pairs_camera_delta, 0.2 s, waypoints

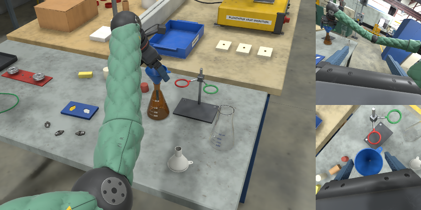R -1 -114 1022, 43 53 73, 53 50 -68, 92. L -616 -97 774, 93 26 -27, -36 46 -81, 110. Camera 1585, -3 -79 -62

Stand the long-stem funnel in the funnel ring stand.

R: position x=+0 y=+2 z=+2 rotation rx=+0.0 ry=+0.0 rz=+0.0 | L: position x=+0 y=+0 z=+0 rotation rx=+0.1 ry=+0.0 rz=+0.0
